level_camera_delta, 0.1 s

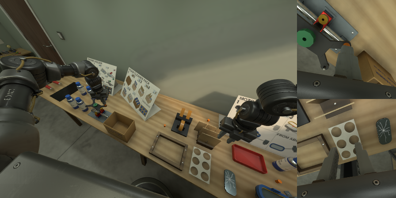R 372 485 206, 0 100 0, 83 0 -56, 31. L -339 568 518, 1 100 0, 100 -1 5, 0. Base. Camera 726, 0 71 70, 100 0 0

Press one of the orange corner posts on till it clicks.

R500500501 L499495500500500501501
